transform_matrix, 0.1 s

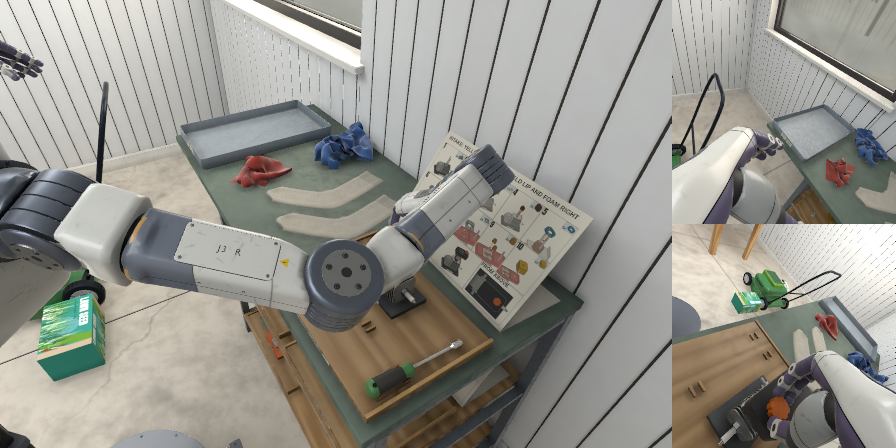R 405 -631 198, 0 0 -100, 39 92 0, 20, tips 15 29 124, 24 63 125, 6 63 125, -10 40 61, -21 40 56. L 518 273 437, 25 -72 -64, -91 -41 11, 96, tips 15 12 123, 21 -106 124, 4 -106 125, -13 -107 122, -28 -104 102. Camera -219 -630 739, 75 18 -63, 23 -97 0
right matrix: -0.923 0.386 0.002 0.405 0.386 0.923 -0.001 -0.631 -0.002 0.000 -1.000 0.198; gripper: 0.020; thumb: 0.015 0.029 0.124; index: 0.024 0.063 0.125; middle: 0.006 0.063 0.125; ring: -0.010 0.040 0.061; little: -0.021 0.040 0.056
left matrix: 0.339 -0.906 0.252 0.518 -0.555 -0.409 -0.724 0.273 0.760 0.106 -0.642 0.437; gripper: 0.096; thumb: 0.015 0.012 0.123; index: 0.021 -0.106 0.124; middle: 0.004 -0.106 0.125; ring: -0.013 -0.107 0.122; little: -0.028 -0.104 0.102

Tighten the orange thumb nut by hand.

right matrix: -0.837 0.547 0.002 0.405 0.547 0.837 -0.001 -0.630 -0.002 0.000 -1.000 0.198; gripper: 0.005; thumb: 0.017 0.045 0.119; index: 0.023 0.056 0.123; middle: 0.006 0.056 0.123; ring: -0.010 0.040 0.058; little: -0.021 0.041 0.054
left matrix: 0.340 -0.906 0.253 0.518 -0.554 -0.410 -0.724 0.273 0.760 0.106 -0.642 0.437
